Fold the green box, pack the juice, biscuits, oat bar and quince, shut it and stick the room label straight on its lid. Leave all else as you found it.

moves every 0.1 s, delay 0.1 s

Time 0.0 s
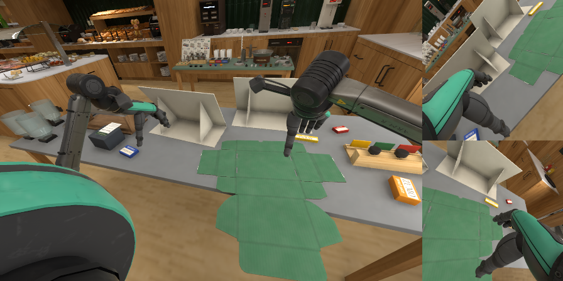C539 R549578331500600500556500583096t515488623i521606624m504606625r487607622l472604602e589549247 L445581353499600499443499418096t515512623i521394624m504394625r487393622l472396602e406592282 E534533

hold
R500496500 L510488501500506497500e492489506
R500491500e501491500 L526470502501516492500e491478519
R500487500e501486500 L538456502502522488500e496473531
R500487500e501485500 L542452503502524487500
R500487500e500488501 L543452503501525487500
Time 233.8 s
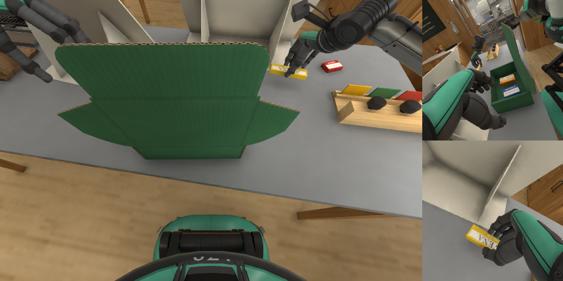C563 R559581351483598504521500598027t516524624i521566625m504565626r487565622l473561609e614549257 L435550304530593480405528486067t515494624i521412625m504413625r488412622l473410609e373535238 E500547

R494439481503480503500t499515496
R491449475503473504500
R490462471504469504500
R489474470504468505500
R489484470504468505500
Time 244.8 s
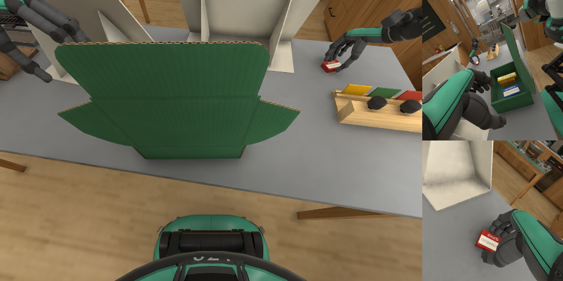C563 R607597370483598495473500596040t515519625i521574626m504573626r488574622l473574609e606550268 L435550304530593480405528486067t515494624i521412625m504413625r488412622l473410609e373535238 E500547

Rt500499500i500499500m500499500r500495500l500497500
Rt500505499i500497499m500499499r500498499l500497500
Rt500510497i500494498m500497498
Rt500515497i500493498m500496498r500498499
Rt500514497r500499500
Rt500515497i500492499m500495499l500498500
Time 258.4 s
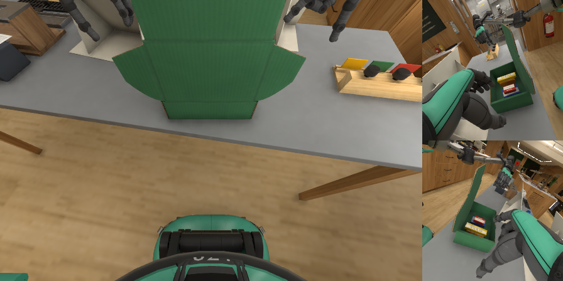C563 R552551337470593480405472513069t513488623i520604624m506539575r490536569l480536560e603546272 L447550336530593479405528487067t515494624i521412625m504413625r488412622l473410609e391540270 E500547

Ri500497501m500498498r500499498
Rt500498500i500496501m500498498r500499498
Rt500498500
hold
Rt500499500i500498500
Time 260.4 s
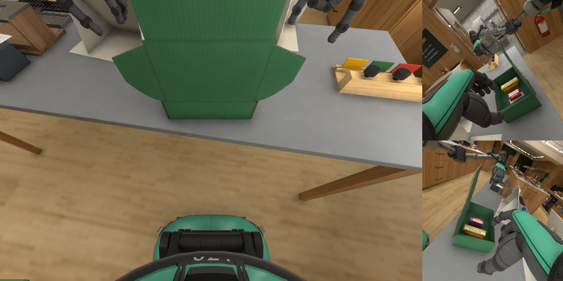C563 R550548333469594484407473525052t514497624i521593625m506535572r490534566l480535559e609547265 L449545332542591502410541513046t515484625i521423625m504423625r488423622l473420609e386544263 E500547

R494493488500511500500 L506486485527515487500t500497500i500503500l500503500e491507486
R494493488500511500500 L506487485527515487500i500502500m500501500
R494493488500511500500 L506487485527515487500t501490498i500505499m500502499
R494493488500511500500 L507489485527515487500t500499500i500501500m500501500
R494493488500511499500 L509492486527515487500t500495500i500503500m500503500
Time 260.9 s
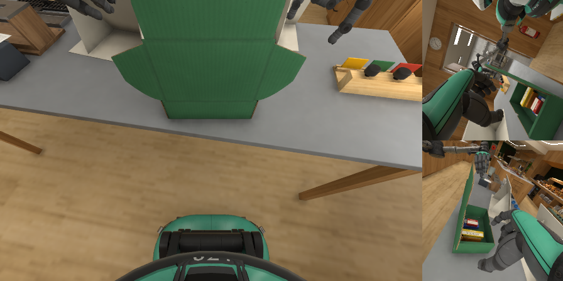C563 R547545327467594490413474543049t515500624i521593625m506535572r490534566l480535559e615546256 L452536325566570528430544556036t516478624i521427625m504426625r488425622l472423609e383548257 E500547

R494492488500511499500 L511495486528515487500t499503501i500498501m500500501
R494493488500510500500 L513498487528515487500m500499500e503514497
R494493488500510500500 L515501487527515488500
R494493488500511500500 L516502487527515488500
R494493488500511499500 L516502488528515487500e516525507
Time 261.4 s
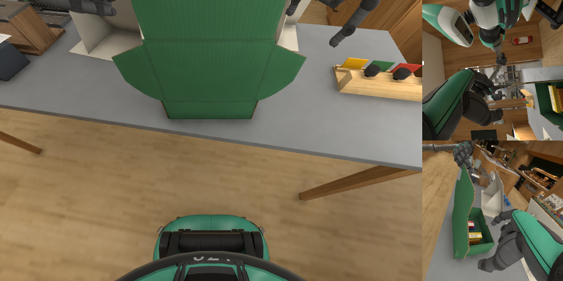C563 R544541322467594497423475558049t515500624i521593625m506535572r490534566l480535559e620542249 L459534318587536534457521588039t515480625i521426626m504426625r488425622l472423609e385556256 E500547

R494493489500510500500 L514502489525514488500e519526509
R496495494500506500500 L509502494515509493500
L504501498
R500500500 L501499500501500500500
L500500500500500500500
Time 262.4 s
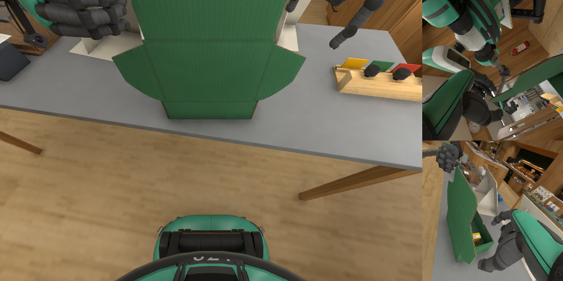C563 R542539318467594500430475567049t515500624i521593625m506535572r490534566l480535559e622540245 L465534314595514526474498596035t515478625i521428626m504427625r488427622l472426609e391564258 E500547

L522500489t500495500i500507500m500505500r500505500l500505500
L526500496t500495500i500507500m500505500r500505500l500505500
L524499502t500495500i500507500m500505500r500505500l500505500
L518499503498500500500t500495500i500507500m500505500r500505500l500505500
L510499503497500500500t500495500i500507500m500505500r500505500l500505500
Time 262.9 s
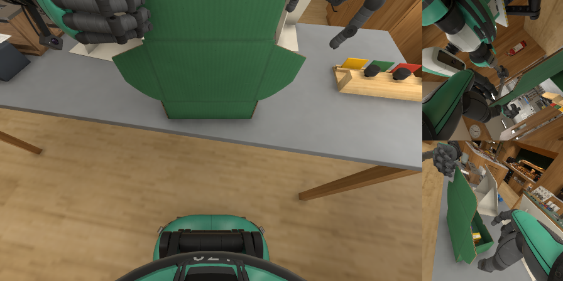C563 R542539318467594500430475567049t515500624i521593625m506535572r490534566l480535559e622540245 L475534311595513527474493596018t515470625i521439626m504435625r488435622l472433609e395568261 E500547

L504500503497500500500t500495500i500507499m500505500r500505500l500505500
L501500504498500500500t500495500i500507499m500505500r500505500l500505500
L500500504498500500500t500495500m500505500r500505500l500505500
L500500504498500500500t500495500m500505500r500506500l500505500
L500500504498500500500t500499500i500500499m500505500r500506500l500505500
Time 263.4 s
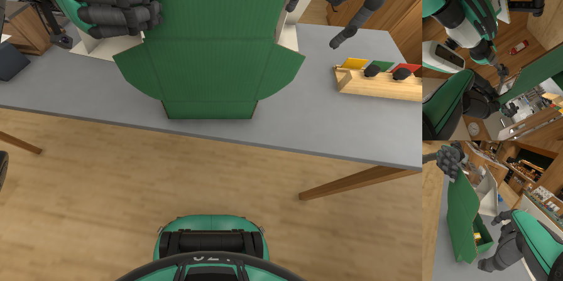C563 R542539318467594500430475567049t515500624i521593625m506535572r490534566l480535559e622540245 L477534313595514526474498596003t515464625i521447626m504443625r488443622l472441609e397568263 E500547

Lm500505500r500505500l500505500
Lt501488496i500507498m500502499r500506500l500506500
Lt503472489i499514495m501504497l500505500
Lt506460478i498521490m501508494r501506497
Lt506458476i498522488m501509494r501508496
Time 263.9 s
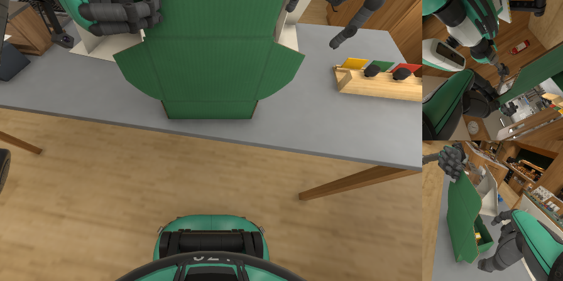C563 R542539318467594500430475567049t515500624i521593625m506535572r490534566l480535559e622540245 L477534314596514526474499597000t515461625i521448626m504447625r487449623l472449609e397568263 E500547

Lm500509495
Lt506460477m500508496
Lr502508496
L499499500498499500500i498523488r502508496
L499499502494499500500
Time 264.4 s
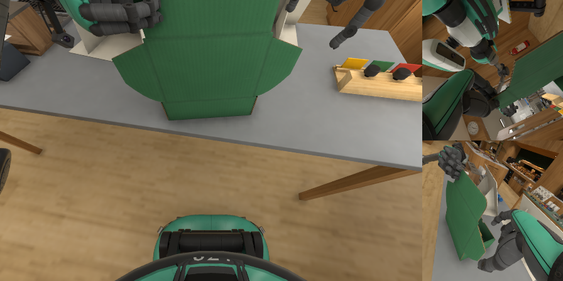C563 R542539318467594500430475567049t515500624i521593625m506535572r490534566l480535559e622540245 L477534314596514526474499597000t515460624i520448625m504448624r487449622l472450609e397568263 E500547

L499499504488500499500
L500500508479500499500e502498504
L500501511470499500500e503497504
L500502514462499500500e508503505
L500504514458500500500e515512504
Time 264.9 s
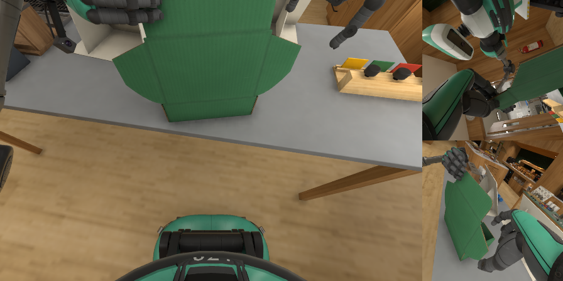C563 R542539318467594500430475567049t515500624i521593625m506535572r490534566l480535559e622540245 L477535318595523520474532591000t515461624i522449625m504448624r487448622l472450609e400567266 E500547

L500508514455500499500i497521490m501507497e519519502
L500509513455499500500e519522498
L500511511456500500500e518523494
L501512508458500500500e513520491
L501513506458500501500e509519487
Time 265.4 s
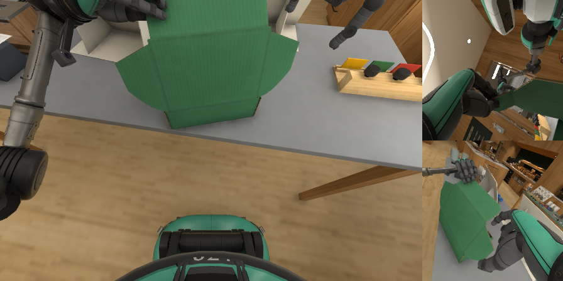C563 R542539318467594500430475567049t515500624i521593625m506535572r490534566l480535559e622540245 L477539324595530499474586544000t515461625i522450625m505448624r487448622l472450609e409578264 E500547

R499501500 L501514504459500501500
R493505500 L501514503461501501500e500515483
R487509500 L500513501464501501500e498512482
R484511499 L500512500468501501500i497522488r502509495
R484511499 L500511498471500501500
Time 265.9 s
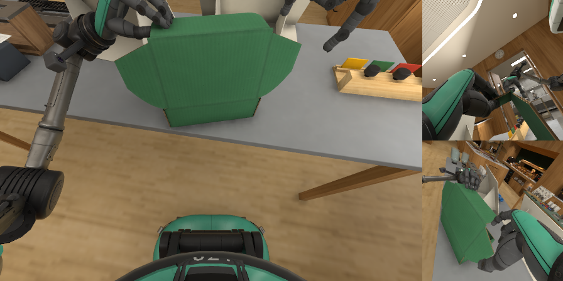C563 R539542318467594500430475567049t515500624i521593625m506535572r490534566l480535559e621542247 L477545325595522480474595481000t515461624i522449626m505448624r487448622l472450609e409585255 E500547

R483512499 L500509498477500502500
R484512500 L500506498483501502500
R487515500 L500503499491501502500e497500496
R490516500
R494513499i500498501 L501500499499501503500
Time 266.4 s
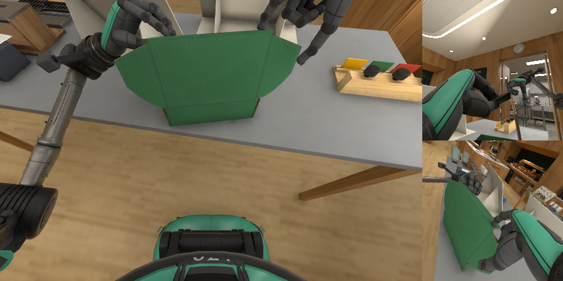C563 R531548319466594501430474567051t515500624i521596624m506535572r490534566l480535559e620545249 L477548324596515475475585454000t514461624i521449625m505447625r487447622l472450609e408587250 E500547

Ri500497501
L501499500
hold
R499504499
R499499501498498498500
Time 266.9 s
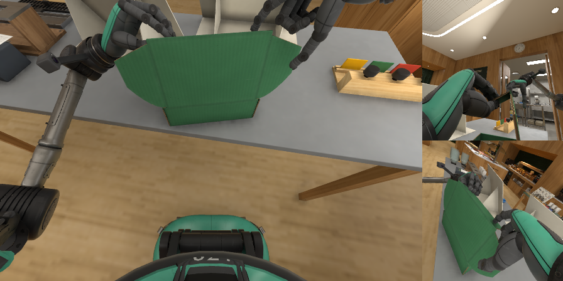C563 R530549319465594502431473567053t515500624i520600624m506535572r490534566l480535559e620545249 L477548324595515474474585454000t514461624i521449626m505447625r487448622l472450609e407587251 E500547

R499495505498496498500i501497501
R499497513499493498500e490502518
R499502519499491499500
R499506517500492499500
R499507512500495500500
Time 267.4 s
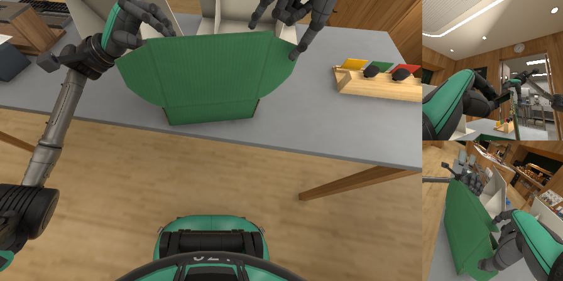C563 R530549324466594497424475560051t515500624i521597625m506535572r490534566l480535559e616546255 L477548324595515474474585454000t514461624i521449626m505447625r487447622l472450609e407587251 E500547

R500505505 Lt508460477
R501502501500499500500
hold
R500499500
Lt506471486i498517492m500505497r502508496
Lt501491497i499505498m500502499r501502499
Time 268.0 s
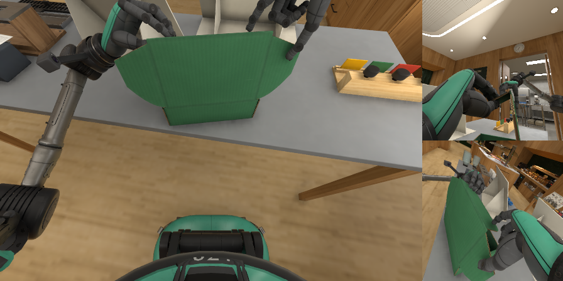C563 R530551326467594496422475557051t515500624i521597625m506535572r490534566l480535559e614548258 L477548324595515474474585454000t515461624i521448626m505447625r487447622l472450609e407587251 E500547

Lt500501500i500499500m500499500r500499500l500499500
Lt500501500i500498500m500498501r499498500l500498500
Lt500501500i500498500m500498501r500498500l500497500
Lt500501500i500498500m500497500r500498500l500497500
Ri500499500 Lt500505500i500491500m500493500r500492500l500494500
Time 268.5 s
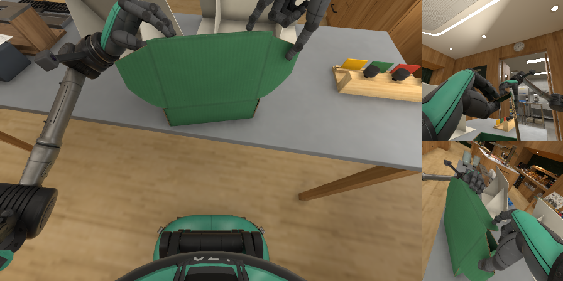C563 R530551326467594496422475558051t515500624i521597625m506535572r490534566l480535559e614548258 L477548324595517474472585454004t514464625i521445626m505444625r487444622l473447609e407586251 E500547

Ri500498500 Lt501508500i500487499m500489500r500492499l500486500
Li500490499m499491500r500492499l500488500
Lt501503500i500496500m499497500r501495500l500491500
Rt500501500i500497501 Lr501498500
hold
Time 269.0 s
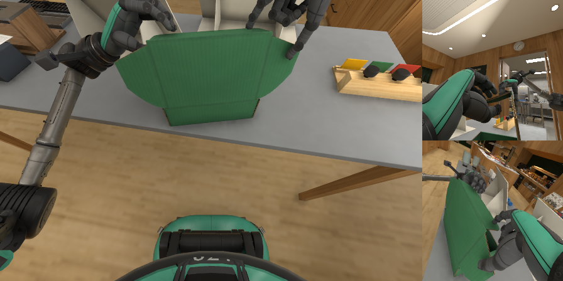C563 R530550326467594496422475558051t515500624i521598625m506535572r490534566l480535559e614548258 L477548324595517474472584454021t515471625i521435625m504435625r488434621l473433609e407586251 E500547

Li500501500r500501500
hold
Rt499501500
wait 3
L487499498
Rt500500501 L474498497501500500500e496501494
R501501497 L468494495507498500500e499504495
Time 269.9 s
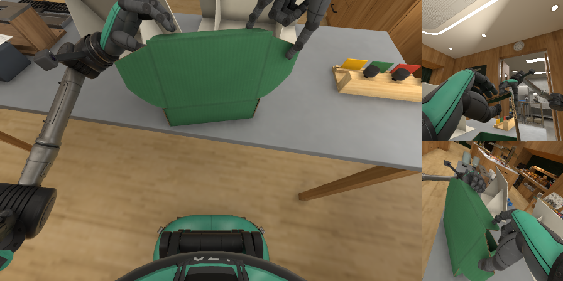C563 R530550326466594496422474558051t515501624i521598625m506535572r490534566l480535559e614548258 L474548324595517474472584454020t515471625i521435625m504435625r487435621l473433609e405586250 E500547

R501501494 L472491494515497501500
R502501492 L478487493522495502500
R502501492t500500499 L483484494525494502500
L491489495518496502500
L497495498
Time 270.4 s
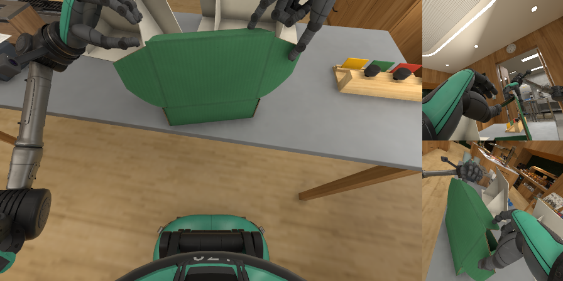C563 R530550323466594497422474558051t515501625i521599625m506535572r490534566l480535559e616547255 L462543321596525488473594480020t515471625i521435625m504435625r487435621l473433609e405586249 E500547

Ri500495501
hold
R500502499
R500500500500500500500
hold
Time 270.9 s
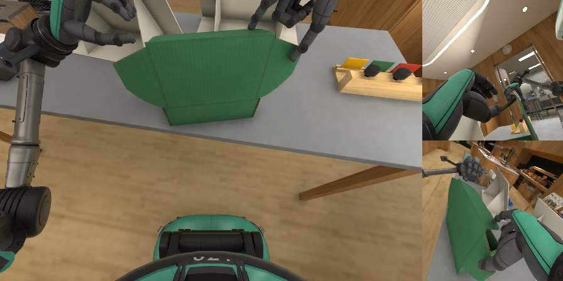C563 R530550323466594496422474558051t515500624i522599625m506535572r490534566l480535559e616547255 L462542321596526489472595483020t515471625i521435625m504435625r487435621l473433609e405586250 E500547

Ri500496501
hold
hold
R501502498 L498497498503497503500
R501502496i500496501 L495494495506494506500
R501503495499500498500 L494492494507493508500
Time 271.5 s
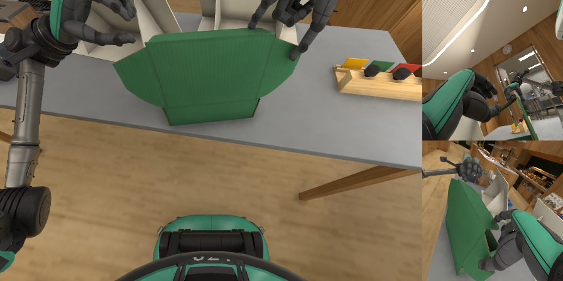C563 R531550323466594497423474558051t515500624i522599625m506535572r490534566l480535559e616547255 L461542321595529492470594484020t515471625i521435625m504435625r487435621l473433609e404586248 E500547

R501503494 L495493493506493509500
R502503494 L496494493499490513500
R502503493 L498494491491487518500
L499494490487485521500
L500494490486485522500
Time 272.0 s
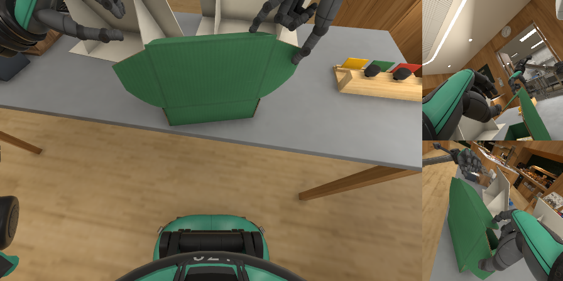C563 R531550321467594497423475558052t515500624i522600625m506535572r490534566l480535559e618546253 L459540317586551507452584476020t515471625i521435625m504435625r487435621l473433609e390577240 E500547

L500494491486484522500
L500495491486484522500
L501495491486485522500e469436488
L502495491486485522500e478435495
L502496492486485522500e491458510
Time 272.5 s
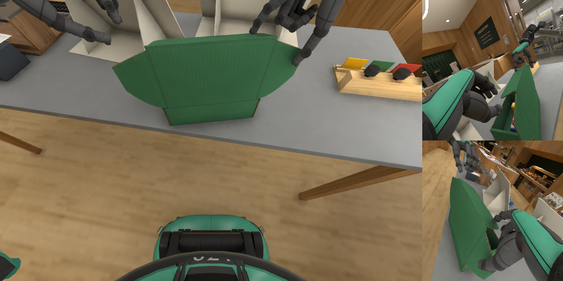C563 R531550320467594496423475558052t515500624i522600625m506535572r490534566l480535559e618547253 L458539314559580510436554445020t515471625i521435625m504435625r487435621l473433609e376555235 E500547

L501496493487486520500e504488526
Ri500495501 L501497496492490513500e507502525
L500498499
R500501499i500496501
hold
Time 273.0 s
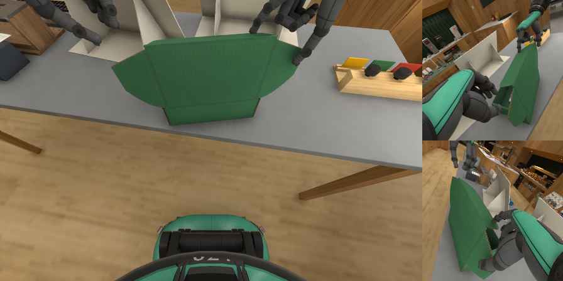C563 R531550320467594496422475558052t515500624i523600625m506535572r490534566l480535559e617546253 L457538311533594505438525426020t515471625i521435625m504435625r487435621l473433609e375545241 E500547

hold
hold
Lt500501500i500498501m500501500
Lt499510502i499488503m500507496r500505498l500501500
Ri500496501 Lt499524502i497474502m501520476r501518485l503513494
Lt500534499i495466498m502521459r503526463l506525480
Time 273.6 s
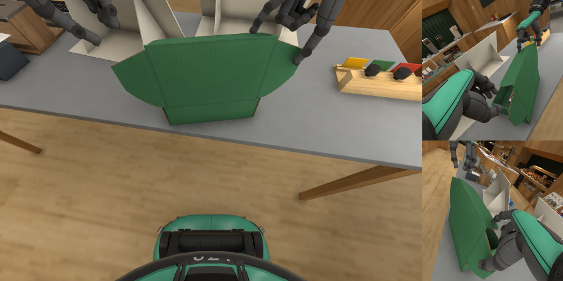C563 R531550320467594496422475558052t515500624i523600625m506535572r490534566l480535559e617546253 L457538311533594505438525426024t515473625i521431627m504437624r487436621l473433609e375545241 E500547

Lt501531496i495472495m502512462r503518453l506525462
Li497485496m501500476l502514460
Lt500509498m500499489l501504475
Lr500500496l501500491
Lr500499496l500499496
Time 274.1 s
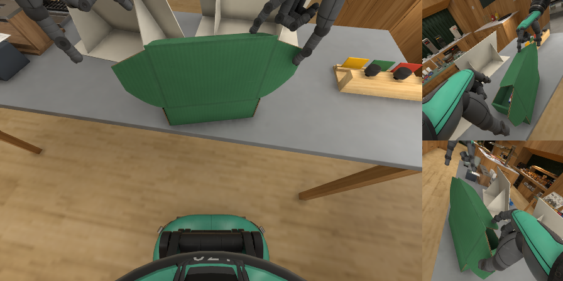C563 R531550320467594496423475558052t515500624i523600625m506535572r490534566l480535559e617546253 L457538311533594505438525426071t515512623i515395624m506456577r490461570l479462564e375545241 E500547

Lm500500499l500499497
Lt500487501i506499500m500507498r500506497l502503497
Ll502504498
Lm500506498
Li502497499
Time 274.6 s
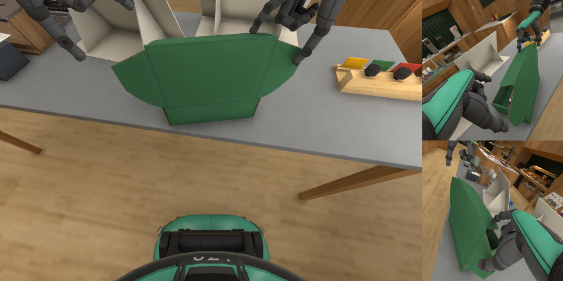C563 R531550320467594496423475558052t515500624i523600625m506535572r490534566l480535559e617546253 L457538311533594505438525426056t515501624i521396625m506463573r491466566l480465559e375545241 E500547

Ri500496501
Li500497499
hold
Li500499500
Li500501500
hold
Li500503501
Li500505501
Li500505501
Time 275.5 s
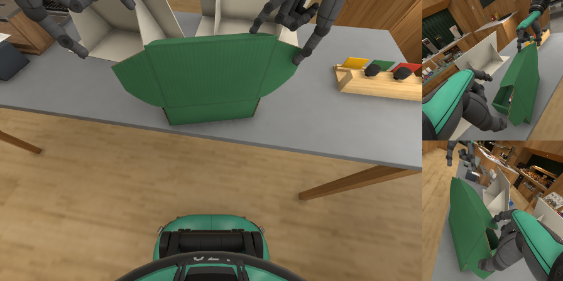C563 R531550320467594496423475558052t515500624i523599625m506535572r490534566l480535559e617546253 L457538311533594505438525426054t515499624i521396624m506464572r491466566l480465559e375545241 E500547

L506504500i500504500
L516512501499500500500i500505500
L523517502i500505500
L524519502i500505500
L518518502
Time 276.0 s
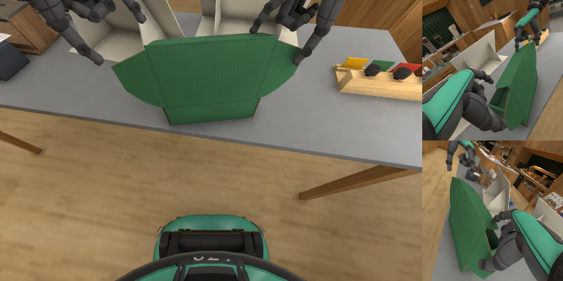C563 R531550320467594496423475558052t515500624i523599625m506535572r490534566l480535559e617546253 L464543311533594504438524426050t515500624i521405625m506464572r491466566l480465559e377548246 E500547

L512517500
Ri500496501 L507512500
L503506500
hold
Li499501501
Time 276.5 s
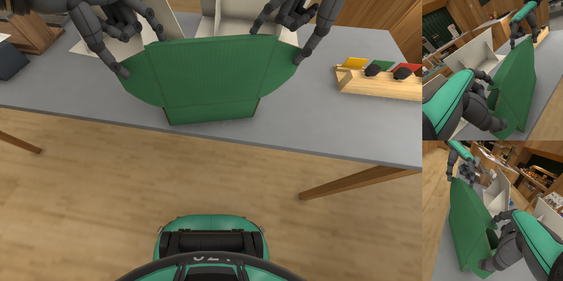C563 R531550320467594496422475558051t515500624i524599626m506535572r490534566l480535559e617546253 L468549311533594504438525426049t515500624i521406625m506464572r491466566l480465559e378550246 E500547

hold
R499500501501495499500 L501500502501504502500i499502501
R496500503503486498500 L502500505503512503500
R494500506505480497500 L503501508504519504500
R493501507506479498500 L503501510505521503500t500500501i501501500
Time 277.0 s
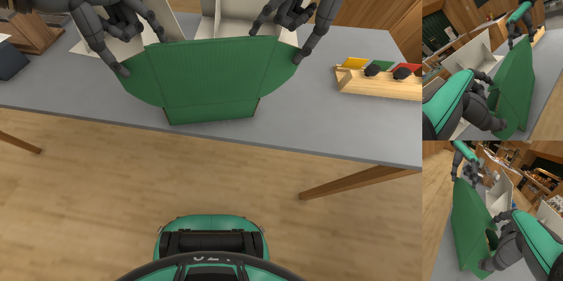C563 R530550321469595495416475547051t515500624i523597626m506535572r490534566l480535559e614548258 L469549313531595503430525434049t515500624i520408626m506464572r491466566l480465559e381553251 E500547

R493501507506480498500i501497500 L504500509506520503500i502500499
R493500506506481499500t498502501i501497501 L505500508506518502500t498499501i504499499
R491500505506482500500t497504501 L507500508506517502500t495497501
R490501505506483500500t494506501 L507501508506516501500t493494500i502498499
R489501505506484501500t493510500 L508501508506515500500t492490500i500498500
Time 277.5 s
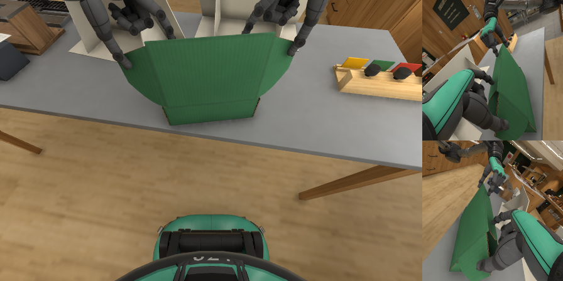C563 R527550324472596495405473515053t516497624i522595626m506535572r490534566l480535559e605551268 L471549317528596503411527463053t516503625i523407625m506464572r491466566l480465559e388557260 E500547

R489500504505486502500t493512500e487500512 L509500508505512498500t493487499i498499501
R488499503503490502500 L510498507504509498500
R487498502502493502500 L511497505503507498500t505500500i498502500
R487499501502495501500 L512497504t511504501
R486498500 L513497504501502500500t515506501i500501500
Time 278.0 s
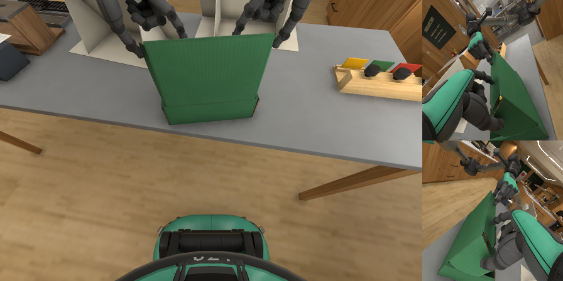C563 R522550326470595496405469496046t511504624i522594627m506535572r490534566l480535559e600551272 L475549320530595504407531481048t511498624i521406626m506464572r491466566l480465559e393559265 E500547

R486498499501500498500 L514497503500500502500t513501500
R485498498500501496500 L514497501499498502500t507492501
R489499498500502496500 L511498500499497502500t498482502
Rt507493500i501499500 L507498500t495475501
R497500499t508492499 Lt494471500
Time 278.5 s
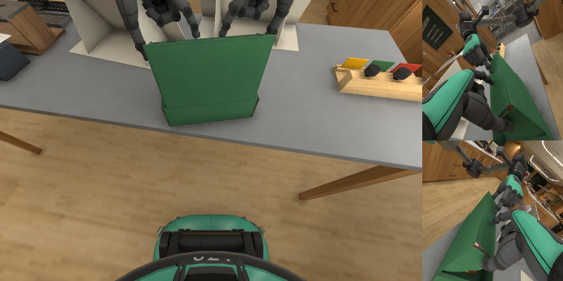C563 R516549326473596497404473496048t509502624i523595627m506535572r490534566l480535559e597550275 L481548321527596504406527481056t524506624i521407625m506464572r491466566l480465559e397557270 E500547

Rt509495499 Lt495468498
Rt508504501i500499500 Lt496472498
Rt505508502 Lt497476498i500504500
Rt501511503 Lt497482500i500507500
Lt498487501i501510501
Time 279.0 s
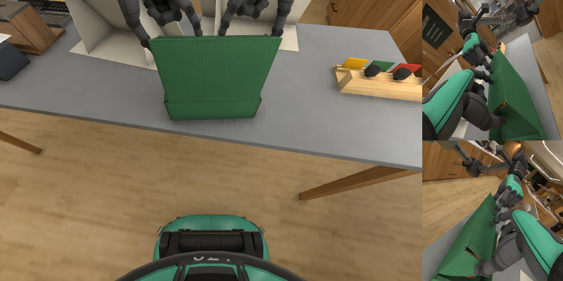C563 R516548326473596497404473495059t519490623i523594627m506535572r490534566l480535559e597549276 L481548321527596504406527481045t515494624i521404625m506464572r491466566l480465559e397557270 E500547

Lt498485501i501512501
L499497499503500491500t498486501i502511501
Rt495511502i501498500 L495493497508500480500
Rt494511502i501497501 L492492493514503474500
L492492490520508475500t496505498i499491500
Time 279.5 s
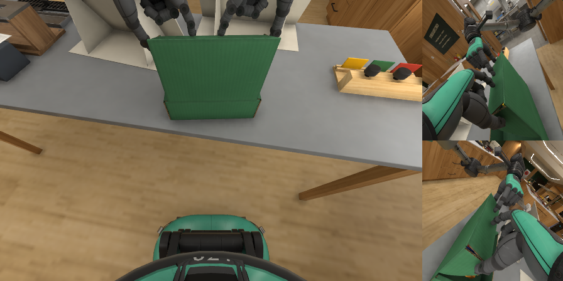C563 R516548326474596497404473496059t517491624i522595626m506535572r490534566l480535559e597549276 L480546321543590510412544484040t512496625i522416626m506464572r491467566l480465559e393564261 E500547

L494495489522515481500t497504498
L497498491517515489500t497501498
Ri500496500 L499499496508509495500
L500499499t497496500
Lt496497500
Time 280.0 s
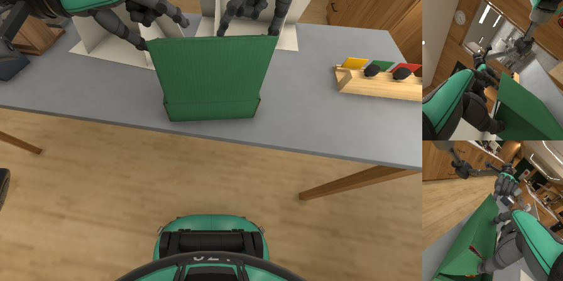C563 R516549326473596497404473496056t514493624i522595627m506535572r490534566l480535559e597550276 L479544317566572521425564514050t509501623i521407626m506464572r491467566l480465559e396573256 E500547

R500500500 L500500500500500500500t496498500
Lt498498501
Lt500496501
R499500499 Lt502494502
Lt504492502
L500499499t505491502
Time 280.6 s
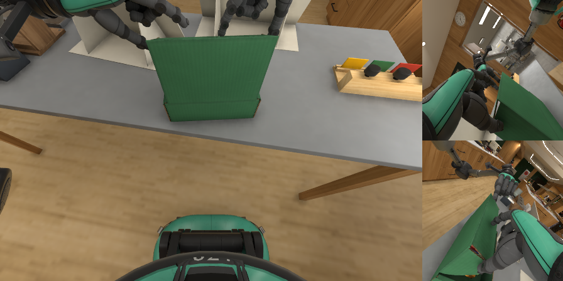C563 R516548326473596497404473496055t513494624i522594626m506535572r490534566l480535559e597550276 L479544317566572521425564514050t507500624i521407626m506464572r491467566l480465559e396573256 E500547

R499500500 L500499497503504498500t506491501
L500500494507509497500t506491500
L501502491512513502500t505492499
Rt501508501 L503504490517514508500t504490498
L506505491519509515500t503492499
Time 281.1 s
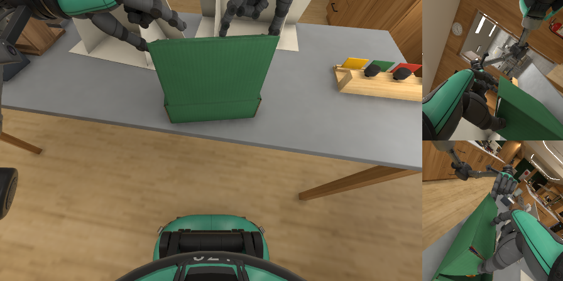C563 R516548326473596497404473496054t513494624i522592627m506535572r490534566l480535559e597550276 L478545315567571521427560531047t515497624i521407626m506464572r491467566l480465559e398574258 E500547

Rt502508501 L508507493517501520500t500496500
L510507495514495524500t496505501
L510508497511492524500t494509501
L506505500506494515500t494509500
Ri500499500 L502502500502498506500t495505500
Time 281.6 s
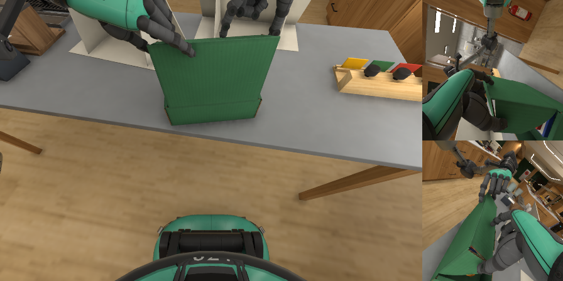C563 R516549326473596497404473495053t515495624i522592627m506535572r490534566l480535559e597550276 L481549314538583542411521540053t514504624i521406626m506464572r491467566l480465559e395565263 E500547

Ri501498500 Lt496498501
Rt499505500 Lt498489501
R500500500500500500500t499506500 L500500500500500500500
Rt498506500
R500500500i500499500
